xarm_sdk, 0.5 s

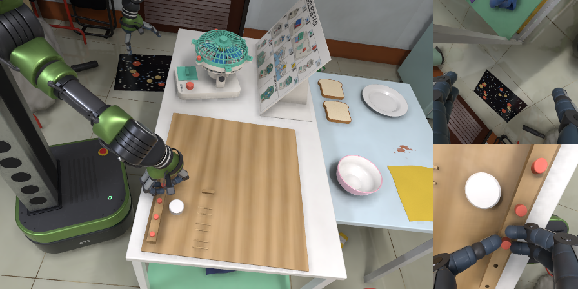R 337 -465 824, -5 0 -100, -100 -3 5, 7, tips 0 -14 130, 12 8 131, -12 12 131. L 420 307 749, 37 11 -92, -89 -25 -39, 126, tips 0 75 145, 12 -74 147, -12 -74 147. Base. Camera 258 -885 1578, 28 55 -79, 94 -32 11
right.set_servo_cartesian([337.2, -464.8, 824.0, 176.9, 0.2, -88.2])
right.set_gripper_position(44)
right.move_thumb(0.0, -13.8, 129.9)
right.move_index(11.5, 7.9, 130.8)
right.move_middle(-11.5, 11.8, 131.1)
left.set_servo_cartesian([419.9, 307.0, 749.4, -157.3, 0.2, -74.4])
left.set_gripper_position(850)
left.move_thumb(0.0, 75.1, 145.5)
left.move_index(11.5, -74.0, 146.6)
left.move_middle(-11.5, -74.0, 146.6)
base.move(0.0, 0.0, 0.0)

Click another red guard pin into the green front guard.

right.set_servo_cartesian([337.3, -465.1, 825.3, 176.9, 0.2, -88.3])
right.set_gripper_position(0)
right.move_thumb(0.0, -9.5, 127.8)
right.move_index(11.5, 7.5, 129.7)
right.move_middle(-11.5, 9.4, 129.6)
left.set_servo_cartesian([419.8, 306.9, 749.5, -157.4, 0.2, -74.4])
left.move_index(11.5, -74.1, 146.5)
left.move_middle(-11.5, -74.1, 146.5)
base.move(0.0, -0.1, 0.0)
